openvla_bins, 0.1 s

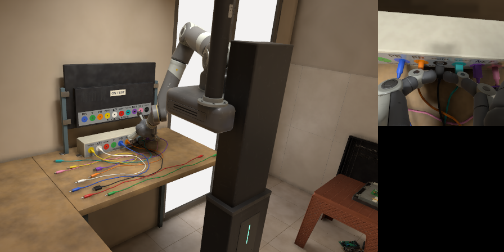R -288 78 1614, -51 51 69, 72 -18 67, 11, tips 0 -21 160, 30 127 155, 0 14 161, -30 126 156. Base. Camera 675, 8 -94 -33

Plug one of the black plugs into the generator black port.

129 129 127 128 128 128 23 128 121 132 128 126 130 128 141 134 128 127 128 128 128 128
